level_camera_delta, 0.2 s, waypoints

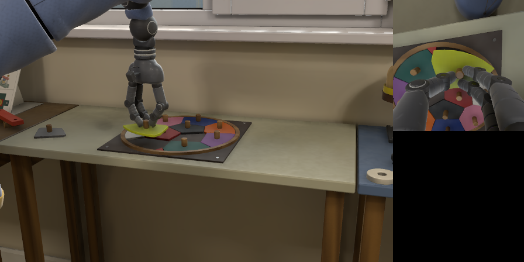R -148 380 1303, 0 100 1, -86 -1 51, 6, tips 0 -15 177, 15 17 178, -15 9 177. Base. Camera 455, -1 31 95, 100 2 0

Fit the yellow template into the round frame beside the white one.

R506519498499506499494t500503499i500495498m500501500 B500500500
